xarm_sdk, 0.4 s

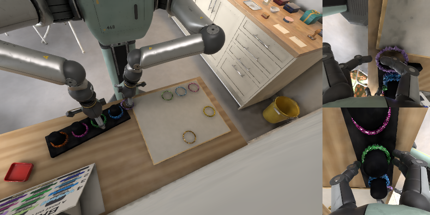R 404 -235 53, -2 -1 -100, -99 -14 2, 77, tips 0 -48 145, 23 46 147, 0 47 147, -23 91 138. L 323 -86 15, -10 -24 -97, 99 3 -11, 17, tips 0 18 129, 23 -100 131, 0 -16 131, -23 -99 132. Base. Camera 780 -141 713, -42 28 -86, 40 91 9
right.set_servo_cartesian([403.8, -235.2, 52.5, 178.7, -0.3, -81.7])
right.set_gripper_position(522)
right.move_thumb(0.0, -48.3, 145.1)
right.move_index(23.0, 45.6, 146.8)
right.move_middle(0.0, 46.8, 146.8)
right.move_ring(-23.0, 91.2, 138.4)
left.set_servo_cartesian([322.6, -85.6, 14.6, -173.7, 13.3, 93.4])
left.set_gripper_position(114)
left.move_thumb(0.0, 18.3, 128.9)
left.move_index(23.0, -100.2, 131.2)
left.move_middle(0.0, -16.2, 130.5)
left.move_ring(-23.0, -98.7, 132.3)
base.move(0.0, 0.0, 0.0)

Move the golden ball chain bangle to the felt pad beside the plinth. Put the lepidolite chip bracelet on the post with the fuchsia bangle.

right.set_servo_cartesian([403.6, -233.2, 56.1, 178.7, -0.3, -81.7])
right.set_gripper_position(526)
right.move_thumb(0.0, -49.0, 145.1)
right.move_index(23.0, 47.0, 146.7)
right.move_middle(0.0, 46.5, 146.8)
right.move_ring(-23.0, 103.2, 128.6)
left.set_servo_cartesian([338.4, -72.4, 35.4, -173.8, 12.8, 91.1])
left.set_gripper_position(108)
left.move_thumb(0.0, 17.3, 128.8)
left.move_index(23.0, -102.3, 129.8)
left.move_middle(0.0, -16.3, 130.6)
left.move_ring(-23.0, -102.6, 129.7)
base.move(0.0, -0.1, 0.0)
